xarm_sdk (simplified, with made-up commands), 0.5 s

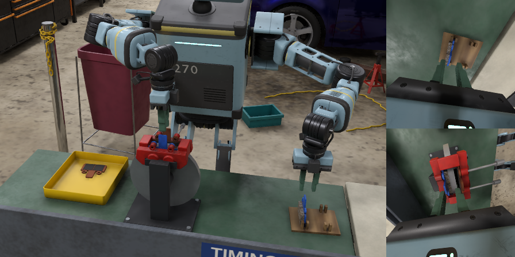R 550 -27 316, 0 3 -100, -100 0 0, 24. L 511 420 134, 0 0 -100, -9 100 0, 26. Base. Camera 1724 270 932, -87 -15 -46, -19 98 2
right.set_servo_cartesian([550.5, -26.5, 315.7, 180.0, 1.8, -90.1])
right.set_gripper_position(183)
left.set_servo_cartesian([510.9, 420.3, 133.9, -179.9, -0.2, -175.1])
left.set_gripper_position(199)
base.move(0.0, 0.0, 0.0)

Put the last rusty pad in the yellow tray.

right.set_servo_cartesian([517.4, -26.9, 315.7, 180.0, 0.5, -90.0])
left.set_servo_cartesian([510.7, 420.1, 134.0, -179.9, -0.2, -175.1])
base.move(0.1, 0.0, 0.0)
